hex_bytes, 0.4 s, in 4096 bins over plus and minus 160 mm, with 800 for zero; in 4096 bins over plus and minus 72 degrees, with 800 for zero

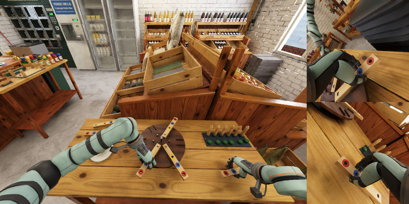R 353 552 209, 0 100 0, -19 0 98, 19, tips 12 23 104, 17 54 105, 3 55 105. L -32 519 227, 1 100 2, -84 0 54, 21, tips 13 -21 104, 18 -55 105, 3 -56 105. Base. Head 1 32. Camera 1412, 0 61 79, 100 0 0

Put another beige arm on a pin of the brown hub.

A729E64B0800800843F4C8008008008008008008008008007FA8936D07FB80276F92B7FE87180280178A803800793802800800800800800
